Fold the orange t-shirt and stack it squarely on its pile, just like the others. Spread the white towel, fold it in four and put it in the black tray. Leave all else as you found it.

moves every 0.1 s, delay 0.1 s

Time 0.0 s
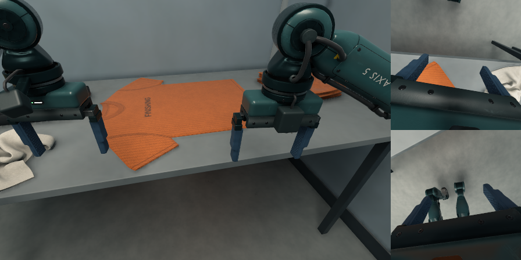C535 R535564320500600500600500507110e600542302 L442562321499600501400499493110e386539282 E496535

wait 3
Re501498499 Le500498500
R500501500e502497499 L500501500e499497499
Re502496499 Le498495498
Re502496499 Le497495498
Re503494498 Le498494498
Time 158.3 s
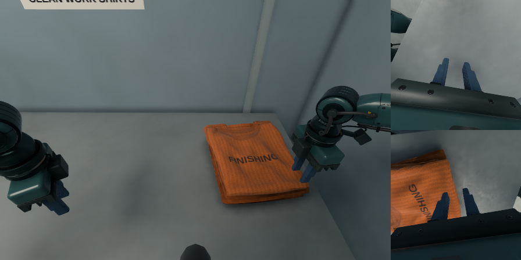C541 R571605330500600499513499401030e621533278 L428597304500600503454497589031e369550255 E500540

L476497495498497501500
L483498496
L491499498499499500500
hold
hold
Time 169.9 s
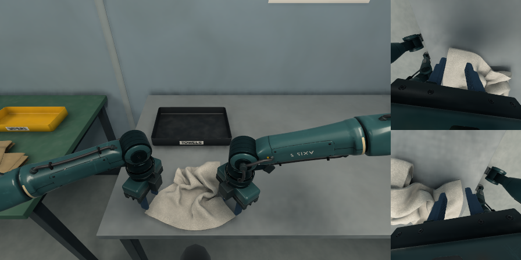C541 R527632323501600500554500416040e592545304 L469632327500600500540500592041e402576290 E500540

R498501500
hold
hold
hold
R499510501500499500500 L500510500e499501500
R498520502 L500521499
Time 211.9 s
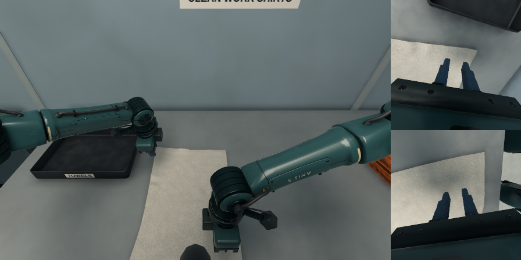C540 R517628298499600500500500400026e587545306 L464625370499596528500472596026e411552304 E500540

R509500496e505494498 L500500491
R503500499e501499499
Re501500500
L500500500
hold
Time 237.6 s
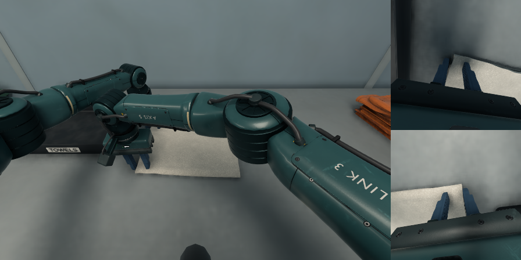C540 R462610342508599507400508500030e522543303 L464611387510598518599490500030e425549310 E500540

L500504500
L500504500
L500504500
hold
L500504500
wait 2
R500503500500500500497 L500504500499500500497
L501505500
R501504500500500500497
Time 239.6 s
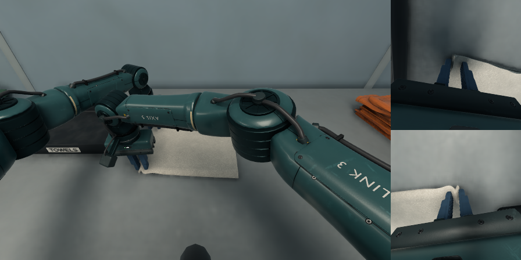C540 R463611342508599508400508500014e524543304 L465611387510598518599490500021e426549310 E500540

R503503500 L502505500
R502504500500500500497 L502505500
R502504500 L503505500
hold
R502503500499500499497 L502505499
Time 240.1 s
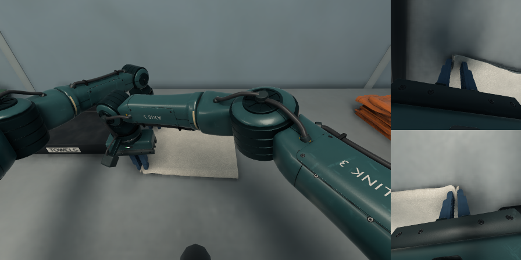C540 R463611342508599508400508500009e525542305 L465611387510598518599490500020e427549310 E500540

R502504500 L502505499499500500497
L501505500499500500496
hold
L500505500500500501497
R500503500500500500508
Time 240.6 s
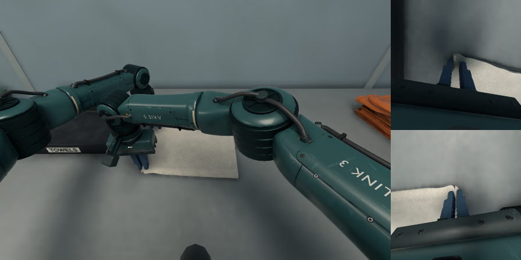C540 R464611342509599508400509500006e524542305 L466611387510598518599489500016e427549310 E500540

L499505500499500500497
R501504500499500500508 L499505500499500500500
hold
hold
hold
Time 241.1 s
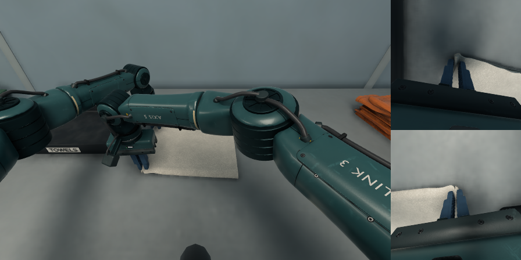C540 R464611342508599508400509500007e525542305 L466611387510598518599489500012e427549310 E500540

hold
R500504500500500500505 L499505500500500501497
L499505500500500501505
R500503500499500500505 L499505500499500500505
L498505500499500500505
L498505500500500501505
L498505500500500501500
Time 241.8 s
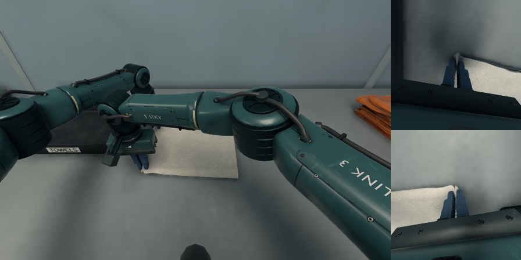C540 R464611342508599507400508500006e525543305 L466611387511598517599489500007e427549310 E500540

R500504500 L498505500499500501505
hold
L498505500500499500505
hold
hold
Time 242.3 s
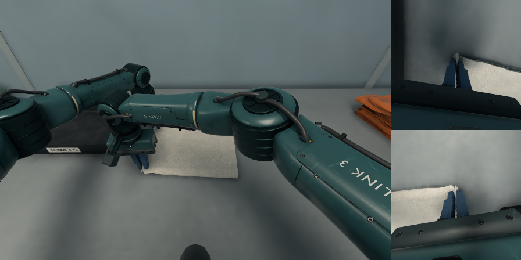C540 R464611342508599507400508500006e524543305 L466611387510598518599490500005e427549310 E500540

hold
R501500500500500500500 L500502500
R503496500 L501498500500500501500
R504491500 L503493501501500501500
R505487499501500500500 L504488501501500500505
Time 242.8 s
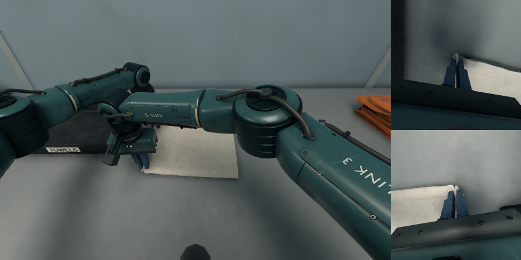C541 R465609342508599508400509500006e526542305 L466610387510598518599490500005e427548310 E500540

R505484499 L505484500502500500500
R505482499 L506482500502500500500
R506482500500500500500 L506482500502500500500
R506482500501500500500 L506483501502500500500
R505484499 L504485501502500500500
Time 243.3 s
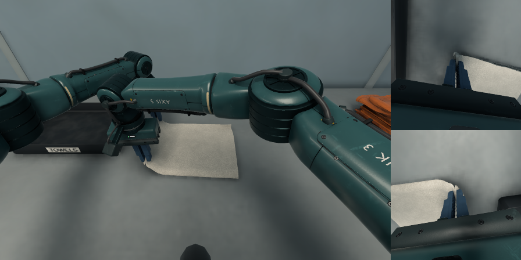C541 R467601342508599509400508500006e530536307 L469601387510597521600490500005e426545310 E500540

R504487499 L504487500
R503491500500500499500 L503490500501500500500
R503493500 L502494500
L501497500
hold
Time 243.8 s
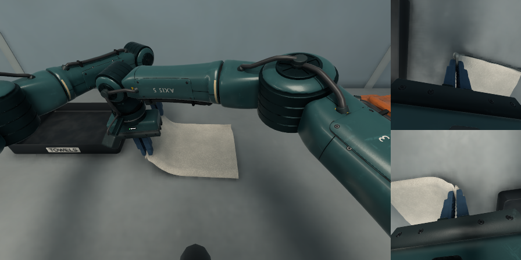C541 R469595341509599510400509500006e533532307 L471596387509597523600491500005e425542310 E500540

hold
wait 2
R502496500501500501500 L502496501501500500500
R505491499 L505491500502500500500
R508486499 L509486500503500500500
R511484499501501500500 L512483500503499499500
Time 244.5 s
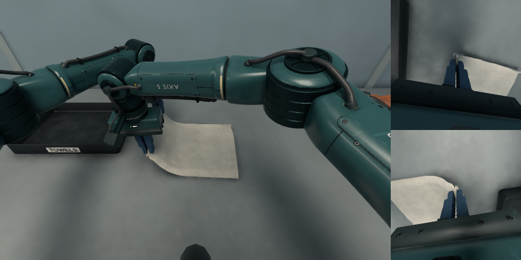C541 R471592341508599511400508500006e535530308 L472593387509596525600491499005e425541310 E500540

R514484499 L515482500504499499500e502489500
R516483498501500501500 L517483499504500500500e504487500
R517485498501499501500 L518484499504500500500
R518486499502500501500 L518486499503500499500
R518488499 L519488500503499499500
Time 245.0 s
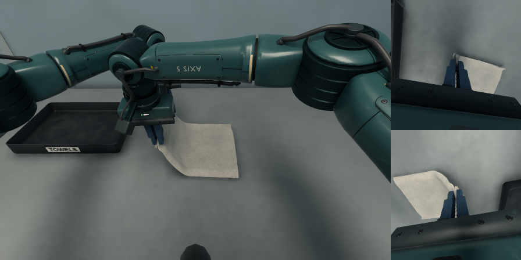C541 R478584341507599514400507500006e544524309 L481584386510595531599490500005e427535310 E500540

R519490498501500501500 L520490500503499500500
R521492498501500501500 L522491500503500500500
R523492499 L522491499503500500500
R521493499501500500500 L520494499503500500500
R518495499 L518496500
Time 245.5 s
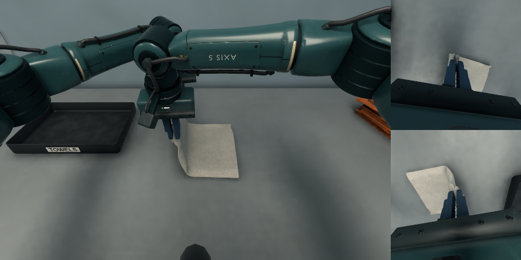C541 R489579340505599516400505501006e557520309 L492579386510593536599490500005e433533311 E500540

R514498499501500500500 L514498500501500500500
R510499499 L510498500
R505499499 L505499500
L502500500501500499500
R500500500
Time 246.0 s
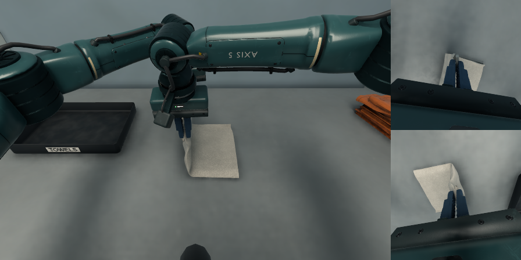C541 R495577340505598518400505501006e563518308 L497578385510592537599490500005e439532312 E500540

hold
hold
hold
R503503499500500501500 L503503500
R506506498 L506506499
R510509498500500501500 L510510498501500501500
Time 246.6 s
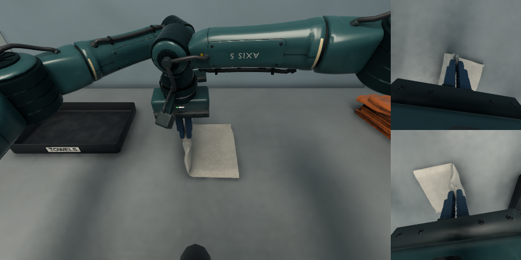C540 R496578340505598518400505501006e564519308 L498578385510592538599489500005e438533312 E500540

R512512497501499501500 L513512497502499501500
R515514497 L515514497502499500500
R515514496500500501500 L516515497502500500500
R516514497500500502500 L516516497502500500500
R516515497501500502500 L516515497502500500500
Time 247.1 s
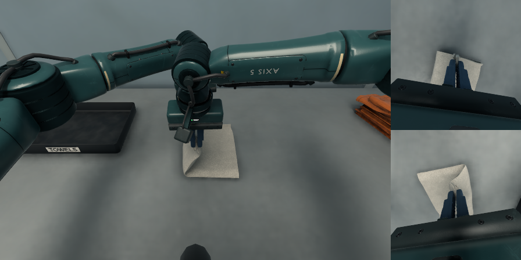C541 R503585338503598519400503500006e572521308 L505585384509591540599490500005e442536312 E500540

R516515498 L516514497502500500500e512504501
R516515498501500501500 L516515498502500500500e513503500
R516514498 L516515499502500500500
R517515498500500502500 L516515499502500500500
R516514499500500502500e518504495 L516513499
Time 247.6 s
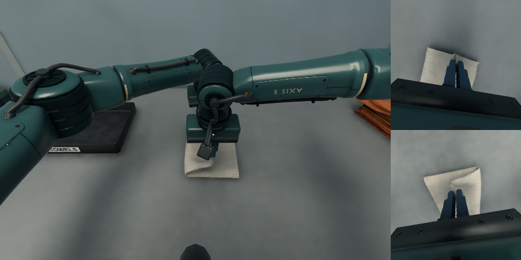C541 R511593337501598521400501500006e581525307 L514593382509590543600490500005e449539312 E500540

R516515499501500502500 L516514500502499500500
R517514499 L516514500
R518514499501500501500 L515515500502500500500
R517514499 L515514500
R516514499500500502500 L515514500502500500500
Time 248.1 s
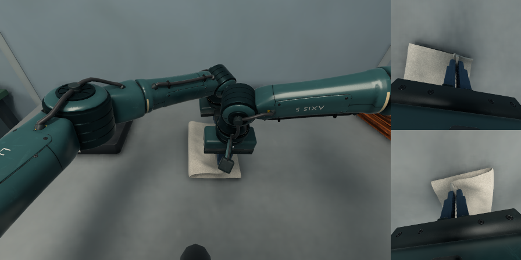C541 R520601337498597522400498500005e590529304 L522601382509589545600490500005e457543311 E500540

R514513500 L514512500
R512511500500500502500 L512511500
R509509500 L509509501
R506506500500500501500 L506507501
R503504499 L504504500
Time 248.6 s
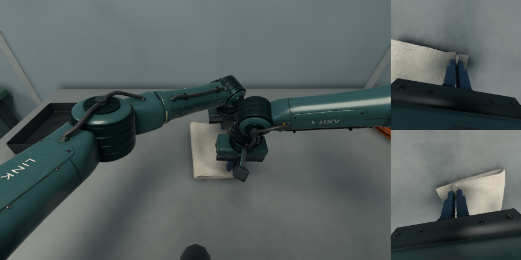C540 R527607337495597523400495500006e597533301 L528607382508588547600490500005e466548308 E500540

R501502499
hold
R501501500
R501501500500500500520 L500501500500500499521
hold
hold
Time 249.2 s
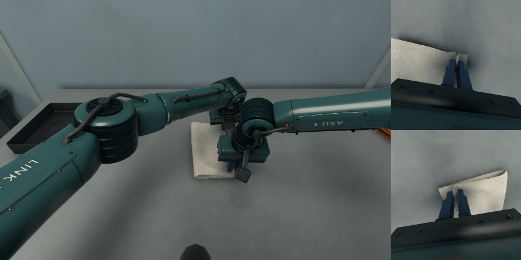C540 R527607337494597523400494500015e598533300 L529607382509588547599490500012e467548308 E500540

hold
hold
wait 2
R501499500 L502500501
R504498500 L504498501
R506496501 L507496500
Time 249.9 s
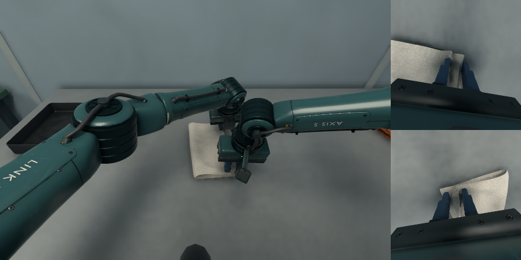C540 R527607337495597523400494500026e598533300 L529607382509588547599490500026e467548308 E500540

R508494501 L508494500
R507492500 L508493500
R506492499 L506492500
R504491499 L504491499
R502490500 L501490499
